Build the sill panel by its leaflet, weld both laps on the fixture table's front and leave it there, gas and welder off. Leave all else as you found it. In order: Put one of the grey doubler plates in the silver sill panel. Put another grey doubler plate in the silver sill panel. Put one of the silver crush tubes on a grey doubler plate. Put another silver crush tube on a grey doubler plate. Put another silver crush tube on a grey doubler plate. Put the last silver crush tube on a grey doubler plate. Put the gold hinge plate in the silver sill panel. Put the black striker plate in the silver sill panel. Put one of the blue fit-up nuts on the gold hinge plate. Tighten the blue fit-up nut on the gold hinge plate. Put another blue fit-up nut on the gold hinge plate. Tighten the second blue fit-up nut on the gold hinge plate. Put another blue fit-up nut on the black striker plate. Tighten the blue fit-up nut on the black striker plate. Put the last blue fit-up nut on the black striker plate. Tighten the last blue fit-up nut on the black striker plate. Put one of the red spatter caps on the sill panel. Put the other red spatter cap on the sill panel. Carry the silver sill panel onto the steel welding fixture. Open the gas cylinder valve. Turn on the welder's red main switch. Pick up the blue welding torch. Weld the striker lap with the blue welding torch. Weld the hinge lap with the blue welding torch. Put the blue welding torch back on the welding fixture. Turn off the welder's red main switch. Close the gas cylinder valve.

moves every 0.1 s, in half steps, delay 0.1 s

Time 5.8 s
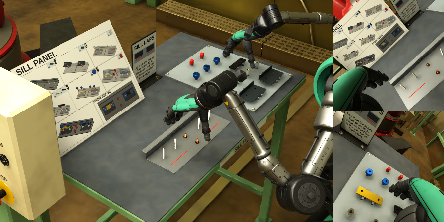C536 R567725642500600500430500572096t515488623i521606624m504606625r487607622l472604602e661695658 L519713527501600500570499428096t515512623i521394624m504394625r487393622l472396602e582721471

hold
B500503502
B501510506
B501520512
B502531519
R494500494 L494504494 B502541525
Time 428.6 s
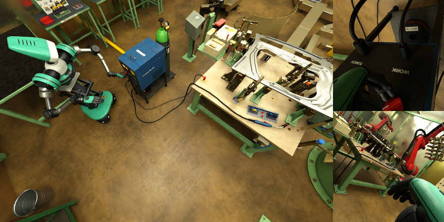C566 R317770401549587504586450508086t515496624i521597625m504597625r488598621l472598606e198770368 L339834550550521584451427547022t515471624i524434625m507434625r490460565l478460557e268757579

L498498498l501500501
L487496487498500498500l501500501
L473492475493500495500
L462488462491500491500l500501501e498500502
L457486456491500489500
L459486456493500491500
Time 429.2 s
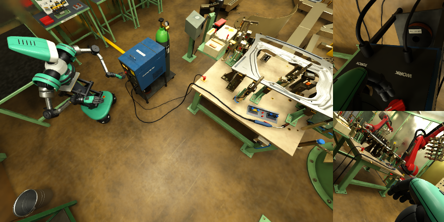C566 R317770401549587504586450508086t515496624i521597625m504597625r488598621l472598606e198770368 L334833546550523583449430550022t515471624i524434625m507434625r490460566l479461559e267758580

L464490464493500493500
L479494478
L491498491
hold
hold
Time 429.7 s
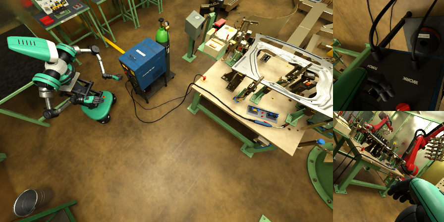C566 R317770401549587504586450508086t515496624i521597625m504597625r488598621l472598606e198770368 L327831538552524582445436553022t515471624i524434625m507434625r490460566l478461560e267759579

L500500500498498500500
L499498494494498499500
L498494482484496498500
L498490468472492497500e491506505
L499482456460488498500e485512506
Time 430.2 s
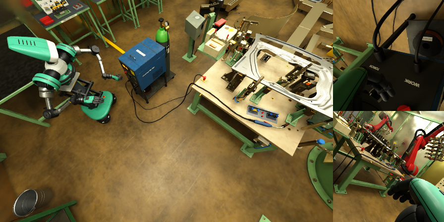C566 R317770401549587504586450508086t515496624i521597625m504597625r488598621l472598606e198770368 L327831536550529581443440557022t515471624i524434625m507434625r490460566l478461560e266759580

L500474448449484498500e481514508
L503462439439480495500e477512511
L507450437433478493500e473512513
L509434437429478492500e472512515
L514420442426476490500e470512517
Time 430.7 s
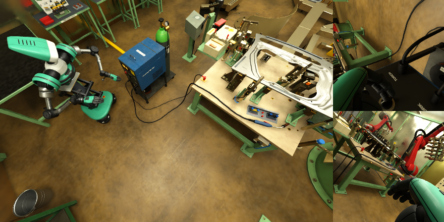C566 R317770401549587504586450508086t515496624i521597625m504597625r488598621l472598606e198770368 L327823521540565565431474568022t515471624i524434625m507434625r490460566l478461560e262762582

L516406448424476488500e468510518
L517394458424478488500e466506518
L515388468428480488500e466506520
L514384478434482487500e466504518
L509388487440484487500e470502515
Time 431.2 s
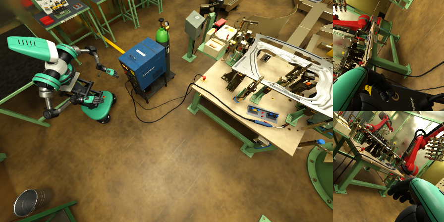C566 R317771401549587504586450508086t515496624i521597625m504597625r488598621l472598606e198770368 L331799508538590521419522554022t515471624i524434625m507434625r490460566l478461560e254764586

L505394493446486488500e472498515
L502410498455490489500e475500515
L500422500465494490500e481498510
L498442500475496493500e485500508
L498460500483498496500
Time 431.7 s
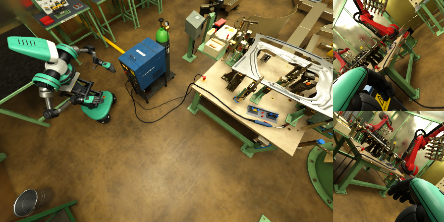C566 R317771401549587504587450508086t515496624i521597625m504597625r488598621l472598606e198770368 L332775505546588488418547532022t515471624i524434625m507434625r490460566l478461560e247764590

L498482500492498497500
hold
L500500500500500500500
hold
hold
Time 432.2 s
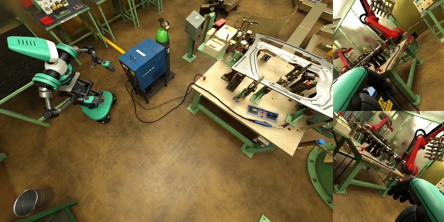C566 R317770401549587504586450508086t515496624i521597625m504597625r488598621l472598606e198770368 L332772505547587484418550528022t515471624i524434625m507434625r490460566l478461560e246764591

hold
L500498500 B502496500
B505489500
B509480500
B513472500
B517464500
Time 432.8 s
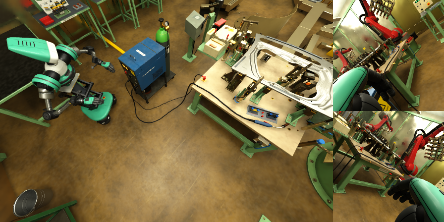C566 R318770396549587504586450508086t515496624i521597625m504597625r488598621l472598606e199770364 L334772500547587483418550528022t515471624i524434625m507434625r490460566l478461560e247764587

B520458500
B523451500
B525445500
B528440500
B530437499
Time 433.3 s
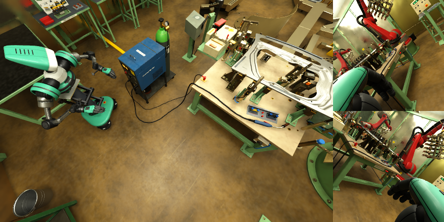C566 R326770371549587504586450508086t515496624i521597625m504597625r488598621l472598606e206770341 L342772475547587484418550528022t515471624i524434625m507434625r490460566l478461560e254764563

B532433499
B532431500
B532430500
B532431499
B532432499
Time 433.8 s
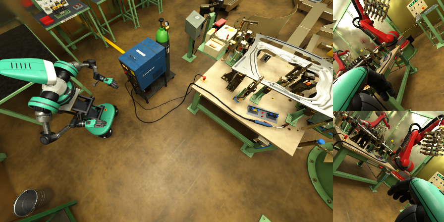C566 R338771335549587504587450508086t515496624i521597625m504597625r488598621l472598606e217770306 L353772439547587484418550529022t515471624i524434625m507434625r490460566l478461560e266764528

B531435500
B529438500
B527443500
B524448500
B521455500
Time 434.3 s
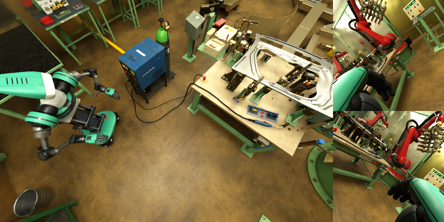C566 R349771299549587504587450507086t515496624i521597625m504597625r488598621l472598606e230770267 L365772403547587484418550529022t515471624i524434625m507434625r490460566l478461560e278764489

B518461500
B515469500
B511476500
B507485499
hold
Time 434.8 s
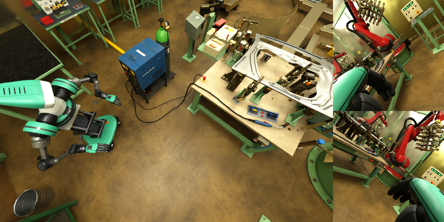C566 R354771284549587504587450507086t515496624i521597625m504597625r488598621l472598606e234770253 L369772388547587484418550529022t515471624i524434625m507434625r490460566l478461560e283764475

B502498500
B503498502
B506496502
B509495503
B512493504
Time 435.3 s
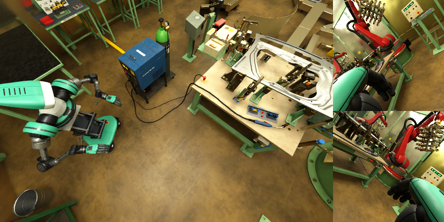C566 R355770283550587504586450508086t515496624i521597625m504597625r488598621l472598606e236770250 L371772387547587484418550529022t515471624i524434625m507434625r490460566l478461560e284764473

B514491505
B516489505
B519488506
B522486507
B525485508
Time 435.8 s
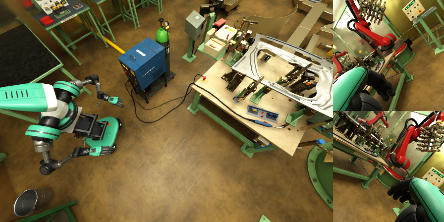C566 R364770279549587505586450509086t515496624i521597625m504597625r488598621l472598606e245770244 L377771383548587485418550527022t515471624i524434625m507434625r490460566l478461560e289764468

B527483509
B529482510
B531480510
B534479511
B536477511
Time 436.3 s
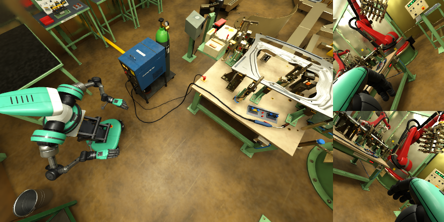C566 R380770273549587507586450512086t515496624i521597625m504597625r488598621l472598606e261770234 L390772377548587486417550524022t515471624i524434625m507434625r490460566l478461560e298764459

B538476512
B539475512
B541475514
B543474514
B544472514
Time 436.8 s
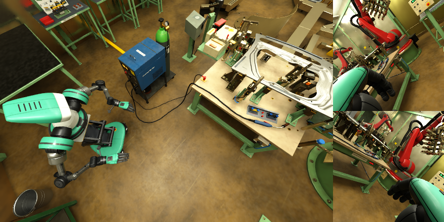C566 R402770265549587509585450516086t515496624i521597625m504597625r488598621l472598606e284770222 L407772370549587488416550521022t515471624i524434625m507434625r490460566l478461560e312764448

B545471514
B547471515
B548470516
B549469516
B550469516
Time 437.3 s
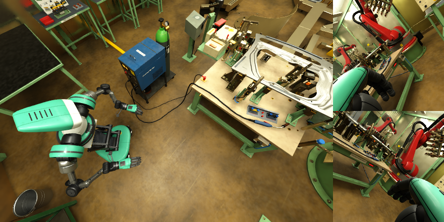C566 R429770256548587511584450520086t515496624i521597625m504597625r488598621l472598606e312770207 L428772362549587491415550516022t515471624i524434625m507434625r490460566l478461560e329764435

B551469516
B550469517
B551468517
B551468516
B552468516
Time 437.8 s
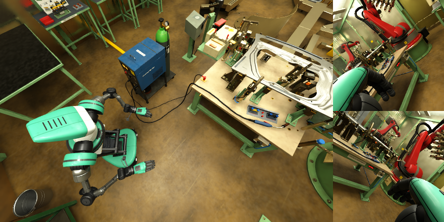C566 R458770249548587514583450525086t515496624i521597625m504597625r488598621l472598606e345770194 L451772354550587494414550511022t515471624i524434625m507434625r490460566l478461560e347764422

B551468516
B551468517
B550469517
B550469516
B550469516
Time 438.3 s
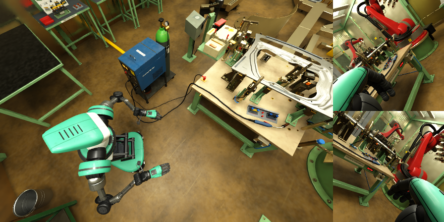C566 R488770243547587517582450530086t515496624i521597625m504597625r488598621l472598606e378770182 L475772348550587497414550506022t515471624i524434625m507434625r490460566l478461560e368764409

B549469516
B548470515
B546471514
B545472515
B544473515
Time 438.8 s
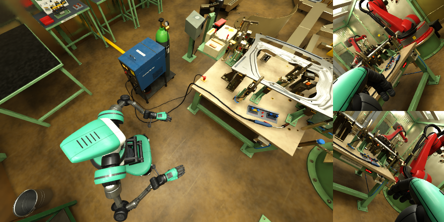C566 R516771239546587519580450534086t515496624i521597625m504597625r488598621l472598606e410770172 L498772343550587499413550502022t515471624i524434625m507434625r490460566l478461560e388764399

B543473514
B541474513
B539475512
B537477512
B535478511
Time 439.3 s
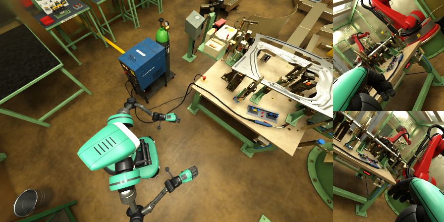C566 R541771237545587521578450538086t515496624i521597625m504597625r488598621l472598606e438770165 L518772340550587502413550498022t515471624i524434625m507434625r490460566l478461560e405764390

B533479511
B531481510
B529482510
B527483508
B524484508
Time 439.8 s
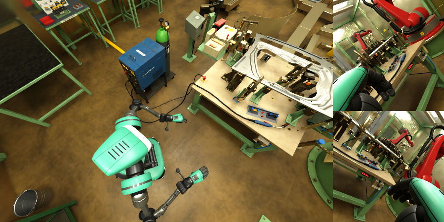C566 R560771237544587523577450541086t515496624i521597625m504597625r488598621l472598606e461770160 L533772339550587503413550494022t515471624i524434625m507434625r490460566l478461560e419764384

B521487507
B519488506
B517490505
B514491505
B511493504
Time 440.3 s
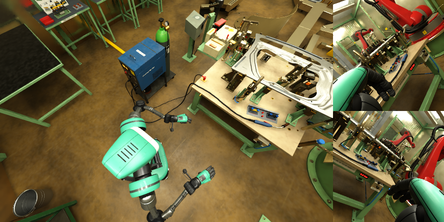C566 R571771237543587524576450542086t515496624i521597625m504597625r488598621l472598606e475770158 L543772338550587504414550493022t515471624i524434625m507434625r490460566l478461560e428764381

B508494503
B506496502
hold
B502499500
B503499500
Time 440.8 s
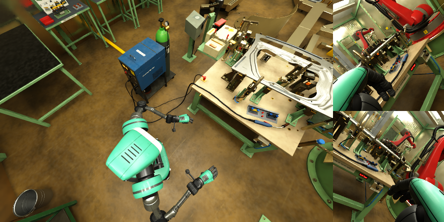C566 R575771237543587524575450543086t515496624i521597625m504597625r488598621l472598606e481770157 L546772338550587505414550492022t515471624i524434625m507434625r490460566l478461560e432764379

B506498502
B508496503
B511494504
B514493504
B517492505
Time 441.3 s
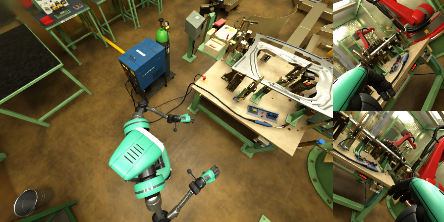C566 R580770237543587525575450544086t515496624i521597625m504597625r488598621l472598606e485770157 L549772338550587505414550491022t515471624i524434625m507434625r490460566l478461560e434764379

B520491506
B523489508
B526488508
B528486509
B531486509
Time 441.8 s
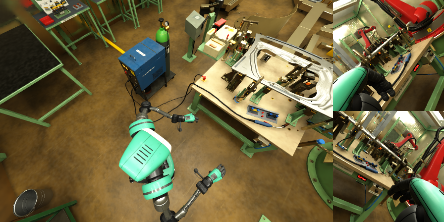C566 R592770239543587526574450545086t515496624i521597625m504597625r488598621l472598606e499770156 L560772339550587506414550489022t515471624i524434625m507434625r490460566l478461560e443764377

B533484511
B535484511
B537482512
B539482512
B541480513
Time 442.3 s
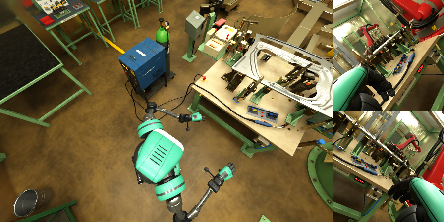C566 R614770243541587527572450549086t515496624i521597625m504597625r488598621l472598606e526770157 L577772342549587509415550485022t515471624i524434625m507434625r490460566l478461560e460764375

B543480514
B545479514
B546479514
B547478515
B548478516
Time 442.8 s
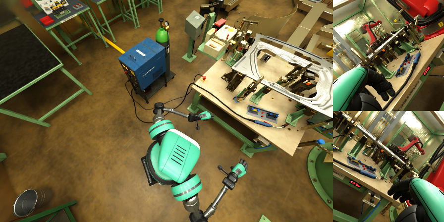C566 R637770249540587529570450552086t515496624i521597625m504597625r488598621l472598606e549770158 L596772345549587511415550482022t515471624i524434625m507434625r490460566l478461560e475764374

B549477516
B550477515
B551476516
B551477516
B551476516
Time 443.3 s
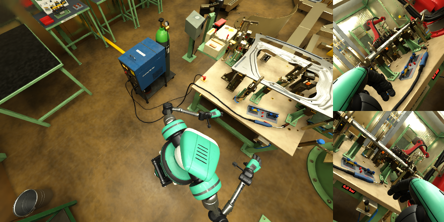C566 R664770257538587531567450555086t515496624i521597625m504597625r488598621l472598606e582770161 L618772351548587513416550477022t515471624i524434625m507434625r490460566l478461560e496764372

B551477516
B550476516
B550477516
B550476515
B550477516
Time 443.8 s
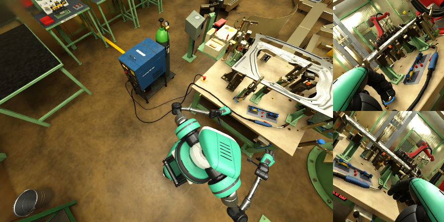C566 R692770266537587534564450559086t515496624i521597625m504597625r488598621l472598606e615770166 L640772358547587516418550472022t515471624i524434625m507434625r490460566l478461560e517764372

B548477515
B547478515
B546479514
B545480514
B543480514
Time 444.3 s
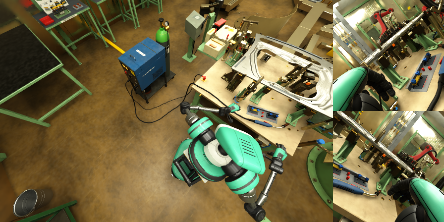C566 R717770277535587535560450562086t515496624i521597625m504597625r488598621l472598606e646770173 L661772365546587519419550468022t515471624i524434625m507434625r490460566l478461560e538764374

B542480514
B540481513
B538482511
B535483511
B533484511
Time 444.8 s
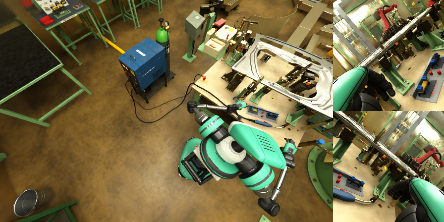C566 R739771287533587537558450565086t515496624i521597625m504597625r488598621l472598606e672770180 L678772373545587520421550465022t515471624i524434625m507434625r490460566l478461560e555764376

B531486510
B529487509
B526488508
B523488508
B521490506
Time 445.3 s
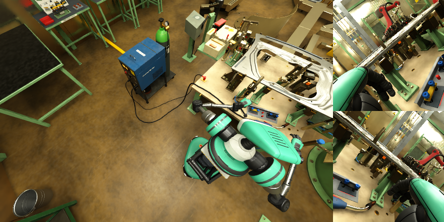C566 R754771295532587538556451567086t515496624i521597625m504597625r488598621l472598606e692770186 L691772379545587522422550462022t515471624i524434625m507434625r490460566l478461560e568764377

B518491506
B515493505
B512494504
B510496502
B507497502
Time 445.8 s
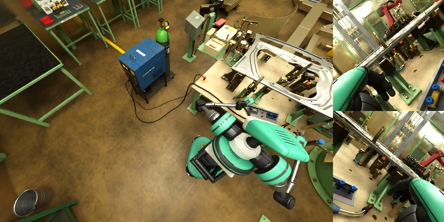C566 R762771299531587538554450568086t515496624i521597625m504597625r488598621l472598606e703770190 L697772382544587523423550461022t515471624i524434625m507434625r490460566l478461560e575764379

hold
hold
hold
hold
hold
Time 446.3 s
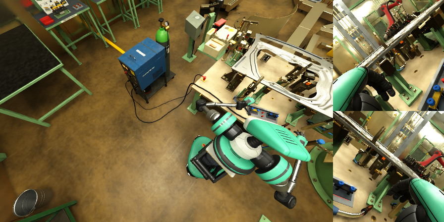C566 R763770300531587539554450568086t515496624i521597625m504597625r488598621l472598606e705770191 L698772383544587523423550460022t515471624i524434625m507434625r490460566l478461560e577764379

hold
Lt500502501i500498501
Lt500511502i500487503m500493501r500500503l501500501
Lt500525502i499477502m499481502r499497528l502504514
Lt500534499i498468499m498467501r497470552l498488540
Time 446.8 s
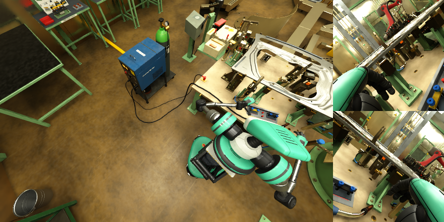C566 R763770300531587539554450568086t515496624i521597625m504597625r488598621l472598606e705770191 L698772383544587523423550460036t514478626i524425628m507430626r490461569l479462561e576764379

Lt501529497i497476497m498473500r497444548l493454545
Li498485497m498480498r498445525l491434524
Lm499490498r500464504l495453503
Lr500483498l500478494
Lr500491498l500492496
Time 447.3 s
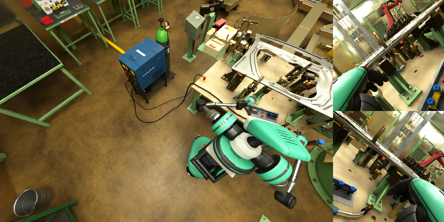C566 R763770300531587539554450568086t515496624i521597625m504597625r488598621l472598606e705770191 L698772383544587523423550460096t515512623i521395624m504395626r487399623l471402605e576764379

L502502500498498500500
L512512499492496497500e512508499
L530528497479490492500e528520497
L553548488467484490500e550532494
L576564475456478489500e573540490
